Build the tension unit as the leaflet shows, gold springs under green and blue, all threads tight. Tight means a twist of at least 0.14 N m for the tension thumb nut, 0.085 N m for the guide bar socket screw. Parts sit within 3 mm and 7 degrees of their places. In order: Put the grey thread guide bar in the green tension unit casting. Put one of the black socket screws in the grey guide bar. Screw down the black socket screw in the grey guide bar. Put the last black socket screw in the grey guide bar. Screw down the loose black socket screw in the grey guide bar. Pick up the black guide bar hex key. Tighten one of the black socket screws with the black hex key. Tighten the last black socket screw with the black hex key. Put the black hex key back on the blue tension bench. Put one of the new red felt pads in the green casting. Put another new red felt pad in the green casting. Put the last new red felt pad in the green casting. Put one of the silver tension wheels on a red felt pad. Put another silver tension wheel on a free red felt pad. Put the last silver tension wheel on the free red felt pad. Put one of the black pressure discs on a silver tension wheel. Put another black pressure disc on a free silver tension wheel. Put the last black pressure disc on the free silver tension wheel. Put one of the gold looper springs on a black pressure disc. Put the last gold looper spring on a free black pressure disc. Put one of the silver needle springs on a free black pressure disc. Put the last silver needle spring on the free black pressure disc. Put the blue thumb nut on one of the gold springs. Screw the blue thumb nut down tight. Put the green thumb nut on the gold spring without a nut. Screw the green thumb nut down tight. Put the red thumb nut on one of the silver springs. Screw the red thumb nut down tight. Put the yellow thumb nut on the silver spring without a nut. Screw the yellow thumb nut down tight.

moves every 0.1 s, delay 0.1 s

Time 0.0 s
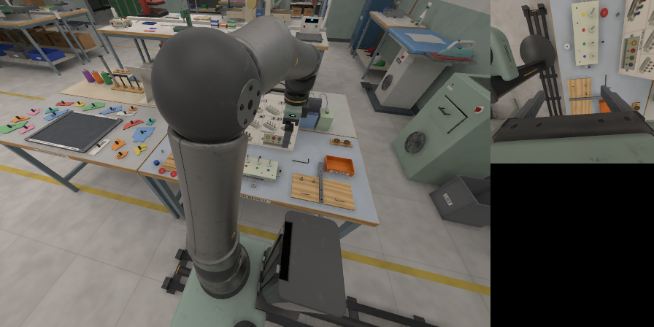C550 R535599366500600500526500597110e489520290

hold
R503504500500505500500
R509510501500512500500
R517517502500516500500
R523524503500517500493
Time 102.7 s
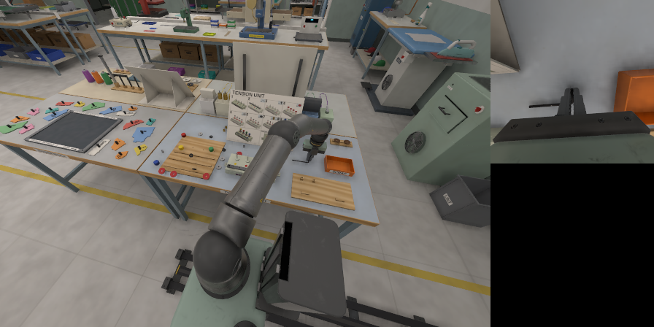C550 R590683409500600500597500476004e528589353

R468476495
R458479494
R453485493
R451490492
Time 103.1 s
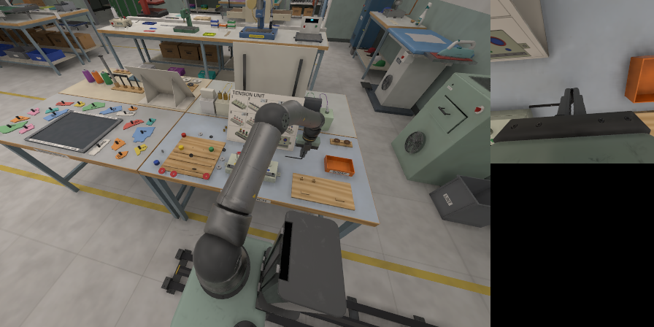C550 R575672407500600501597500476004e517574353

R450492492499501500500
R451494493
R454497493
R464503494500500501500
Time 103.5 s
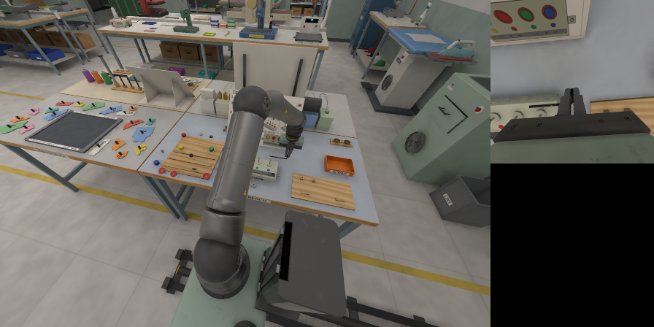C550 R553669404501600500597499475004e502561350

R475509496
R486514498
R495515500500501500514
R500510500500501500506
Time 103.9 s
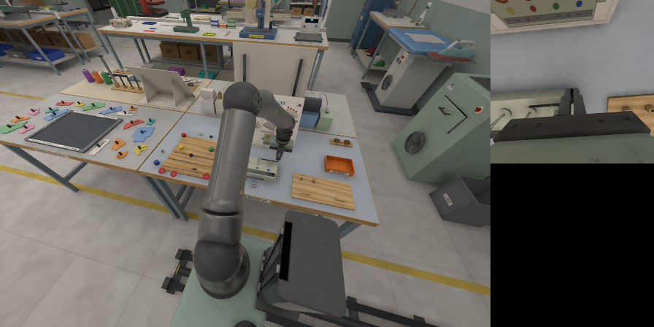C550 R544673403500600500597500475004e496558350

hold
hold
hold
hold
R500502500500499500500
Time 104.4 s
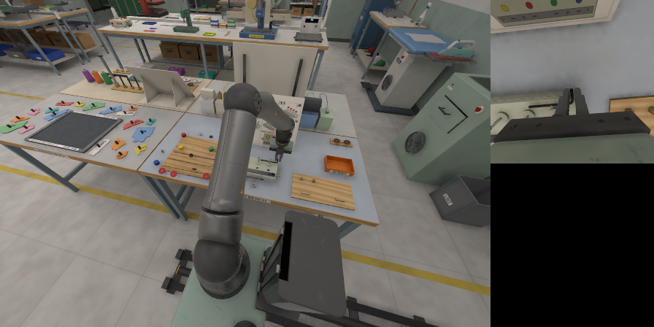C550 R544675403500600500597500475010e496559350

R500504501500499500496
R500504501
R499501500500500500497
R499501500
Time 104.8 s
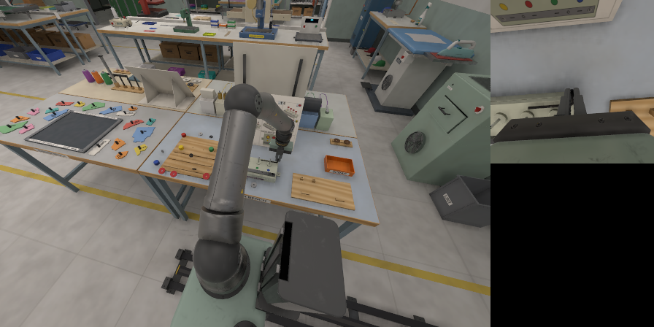C550 R544676403500600500597500475005e497560351

hold
R500501500
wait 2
R502490499500500499500
R506479498499500497500
R517473495499500495500
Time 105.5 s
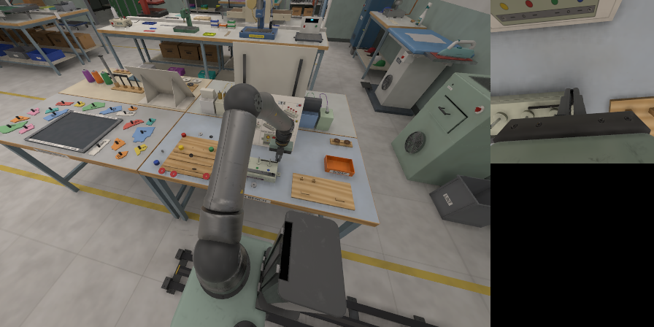C550 R544674402501600500597499476004e496559350

R528474491498500493500
R536477483497500491500
R536481477497500489500
R526484469497500487500
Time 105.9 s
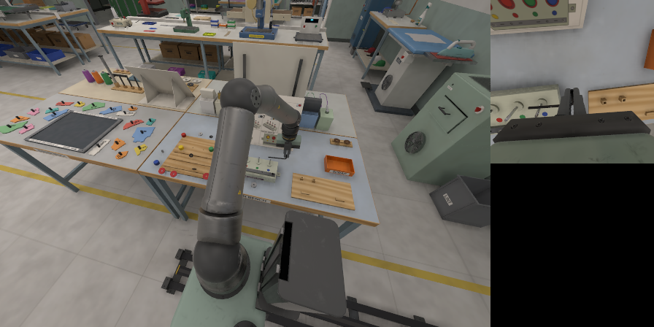C550 R555663398511599497596489476004e495554347

R513487463497500486500
R503495465496500486500
R500508470496500486500
R500523479497500487500
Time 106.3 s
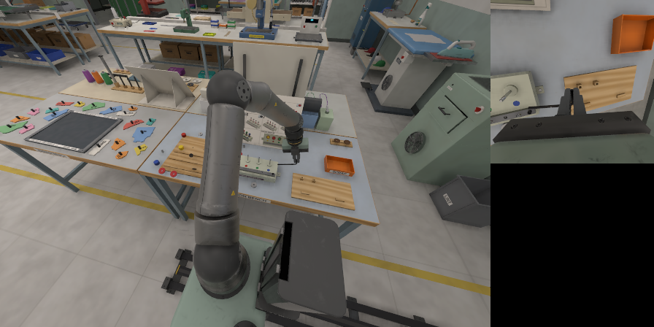C550 R562658384530595493592469477004e487549344

R500531487497501489500
R501527494497501491500
R500519498498500493500
R495511500
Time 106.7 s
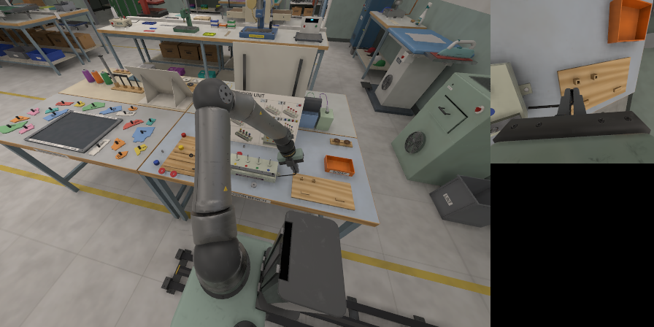C550 R562668377544589488586454478004e477557350

R490505502
R489498503501500504500
R490492503502500508500
R491490503503500510500
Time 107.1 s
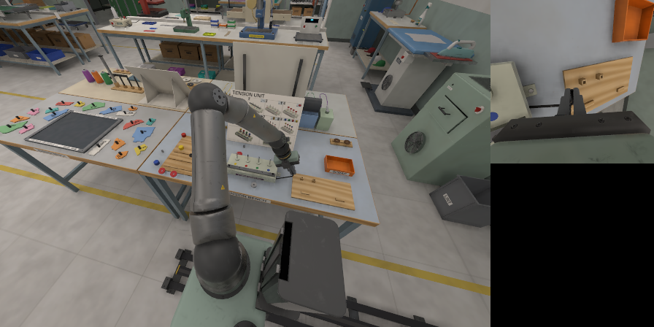C550 R559671378547588488585452478004e474559351

R490490503503500510500
R489491503502500510500
R488492502502500510500
R487493503502500510500
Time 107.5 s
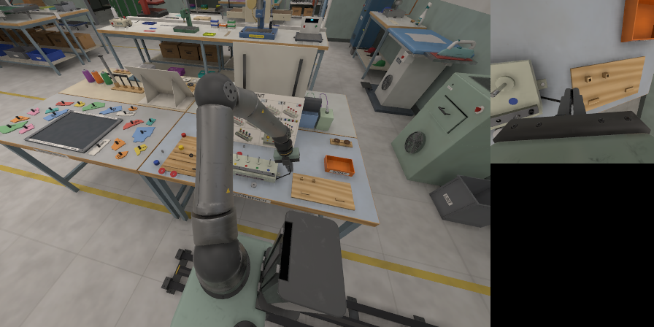C550 R555668379535593491590464477004e481550345

R487494503502500510500
R486496504503500510500
R486497503503500510500e510493492
R485498503503500510500e509495493
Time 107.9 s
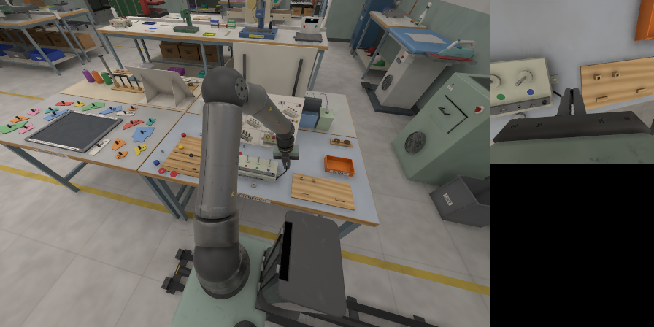C550 R550664381520598495595480476004e487545340

R485499503502500510500e512495493
R485500503502500510500
R487501503502500510500
R492501501
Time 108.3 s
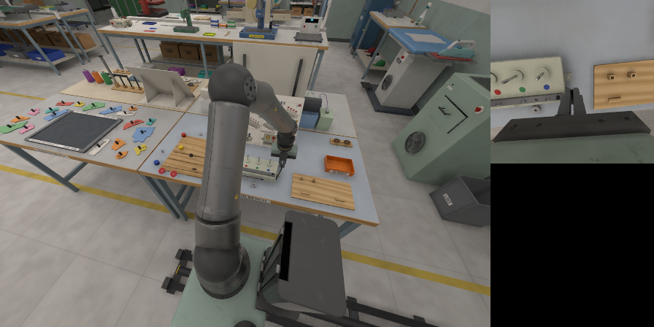C550 R543663382505600499597495476004e492543337

hold
hold
hold
R502494499
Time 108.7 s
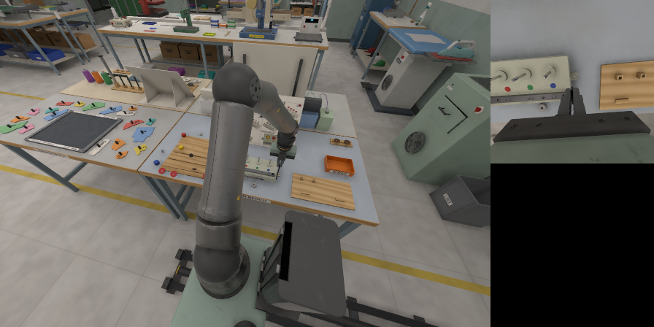C550 R541663383500600500597500476004e493543336

R502486499
R502479500
R500476500
R499470500
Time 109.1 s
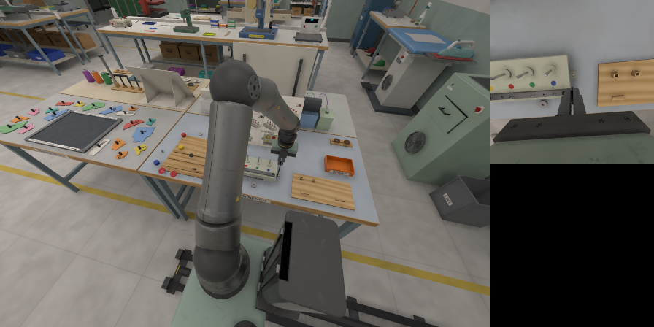C550 R541659382500600500597500475004e492540333

R497466501500501499500
R492473503
R488484503499500499500
R488496503
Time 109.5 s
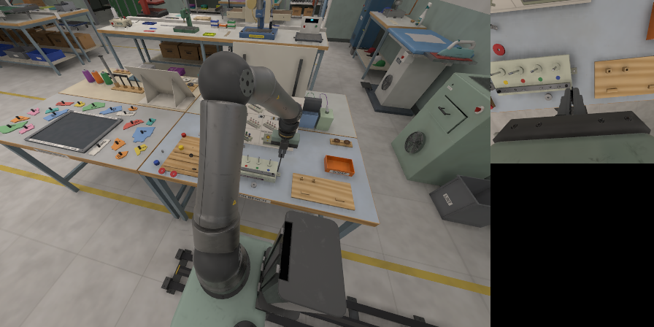C550 R540644383501600500597499475004e489535327

R489504503499500499500
R494505502500500499500
hold
R500500500
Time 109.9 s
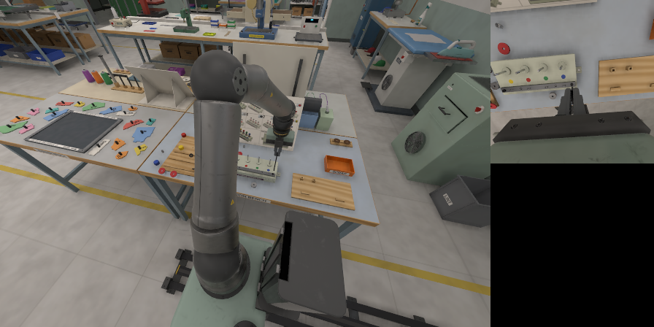C550 R535644384503600499597497475004e486535327

hold
hold
hold
R499506497501500500500
R498511495503500500500
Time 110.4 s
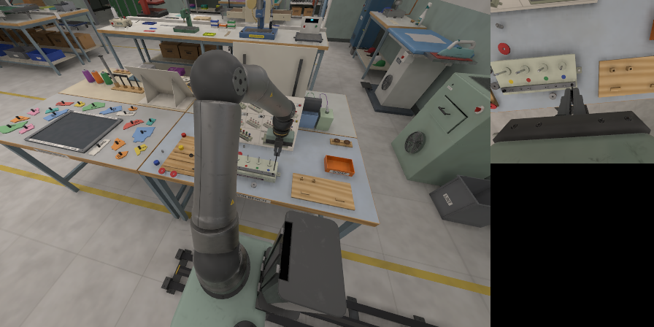C550 R535644384503600499597497475004e486535327

R499511496
R500509499
R500507500
R500505500
